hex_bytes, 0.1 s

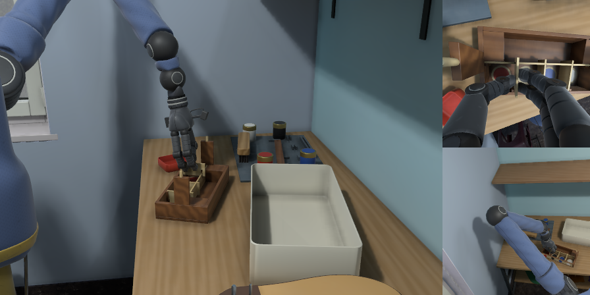R -99 540 1329, 18 97 -15, -23 -10 -97, 0, tips 0 -11 176, 15 10 177, -15 10 177. Base. Camera 616, 0 34 94, 100 1 0

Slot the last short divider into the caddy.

7F4800824800800800FFF800800800800800800800800800800800800
